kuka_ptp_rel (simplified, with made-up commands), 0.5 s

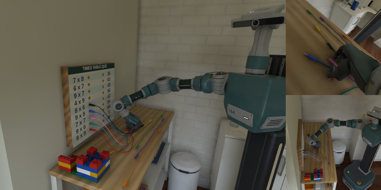R joints 75 53 -98 58 -87 107 23, 458 -455 1, -5 -24 -97, -98 21 0, 10, tips 17 28 106, 18 63 107, 7 43 74, -10 40 66, -21 39 59. Torso joints 592. Base. Camera 667 543 511, -25 -93 -26, -97 24 5

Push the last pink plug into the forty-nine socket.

PTP_REL {A1 -0.65, A2 -0.53, A3 -0.07, A4 -0.82, A5 -0.03, A6 -0.64, A7 -0.28}
GRIP(5.2)
SET_thumb({thumb_x -1.0, thumb_y 2.5, thumb_z 1.6})
SET_index({index_x -0.5, index_y -0.2, index_z 1.9})
SET_middle({middle_x -0.2, middle_y -0.1, middle_z 1.9})
SET_ring({ring_x -1.0, ring_y 0.0, ring_z 1.0})
SET_little({little_x 0.2, little_y 0.0, little_z 1.6})
